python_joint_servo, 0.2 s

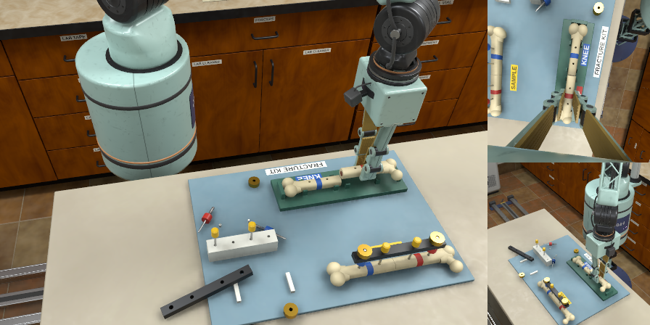R joints 45 34 122 0 24 -46, 478 -442 67, 0 0 -100, -2 100 0, 21. Torso joints 221. Base. Camera 85 -1076 775, 14 69 -71, 98 -18 1
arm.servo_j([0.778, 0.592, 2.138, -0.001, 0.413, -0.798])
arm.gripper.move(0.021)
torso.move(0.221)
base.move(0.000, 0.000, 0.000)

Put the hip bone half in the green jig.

arm.servo_j([0.778, 0.605, 2.142, -0.001, 0.395, -0.799])
arm.gripper.move(0.012)
